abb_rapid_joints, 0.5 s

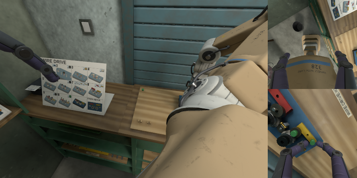R joints 33 132 -78 123 -41 11 18, 68 -588 81, 0 0 -100, 31 95 0, 22, tips 0 -19 146, 0 19 146. L joints 166 -19 -131 63 -2 93 -40, 280 -46 437, 0 0 -100, 0 -100 0, 126, tips 0 75 146, 0 -74 147. Torso joints 514. Base. Head -54 40. Camera 67 -73 543, 44 -62 -65, -81 -58 0
T_ROB_R: MoveAbsJ [33.2,132.0,-78.5,123.0,-41.4,11.4,18.0], vmax, fine, tool0;
T_ROB_R: g_MoveTo 21.6;
T_ROB_R: Set_thumb [0.0,-19.4,145.9];
T_ROB_R: Set_index [0.0,18.7,146.3];
T_ROB_L: MoveAbsJ [165.8,-18.6,-130.6,63.4,-1.6,92.7,-39.6], vmax, fine, tool0;
T_ROB_L: g_MoveTo 126.1;
T_ROB_L: Set_thumb [0.0,74.6,146.0];
T_ROB_L: Set_index [0.0,-74.0,146.6];
Set_torso [513.9];
Set_base [0.0,0.0,0.0];
Set_head [-54.3,40.1];

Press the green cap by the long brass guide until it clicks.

T_ROB_R: MoveAbsJ [32.9,133.7,-76.8,123.4,-42.2,13.2,18.2], vmax, fine, tool0;
T_ROB_R: g_MoveTo 6.6;
T_ROB_R: Set_thumb [0.0,-10.2,146.0];
T_ROB_R: Set_index [0.0,11.9,146.4];
T_ROB_L: MoveAbsJ [165.8,-18.6,-130.6,63.3,-1.6,92.8,-39.6], vmax, fine, tool0;
Set_base [0.1,0.0,0.0];
